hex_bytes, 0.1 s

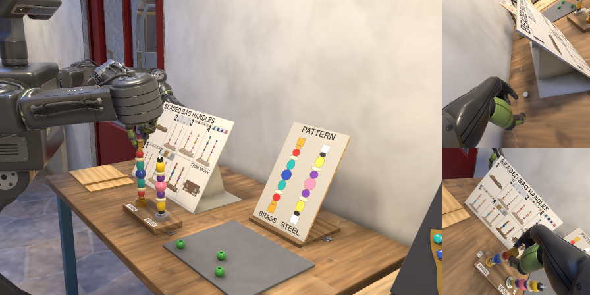R -228 325 1192, -1 100 0, 63 1 78, 8, tips 16 31 124, 16 63 125, 6 45 63, -10 43 56, -22 42 51. L -184 410 1688, -4 100 -7, -84 1 53, 20, tips 15 -23 124, 15 -72 125, 6 -43 74, -10 -40 67, -22 -39 60. Base. Camera 547, 0 27 96, 100 -2 0

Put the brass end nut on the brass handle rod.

7FC7FA7F5804803A8FFFF800800800800800800800800800800800800800800800800800800800800800CCB800800800800800800800800800800800800800800800800800800
